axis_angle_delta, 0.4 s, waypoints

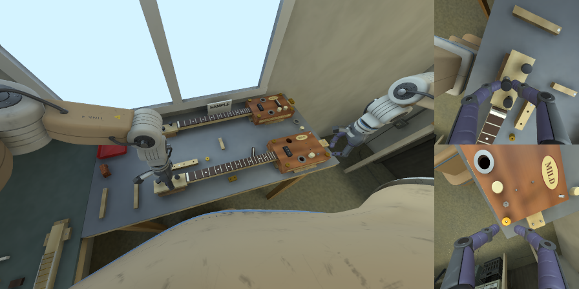R 267 -590 103, 0 0 -100, 89 -45 0, 25, tips 0 -21 146, 0 21 146. L 307 127 79, -6 13 -99, 90 44 1, 14, tips 0 15 145, 0 -15 146. Base. Head -14 57. Camera 83 -21 645, 52 -13 -84, -25 -97 0

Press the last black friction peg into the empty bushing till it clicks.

right position: 0.0 0.0 0.0; gripper: 2.6; thumb: 0.0 0.0 0.0; index: 0.0 0.0 0.0
left position: 0.1 0.0 -1.0; rotation: -0.45 -0.78 -0.44 0.2; gripper: 0.0; thumb: 0.0 -1.3 -0.5; index: 0.0 1.9 -0.8
base: 0.0 0.0 0.0
head: 0.1 0.0
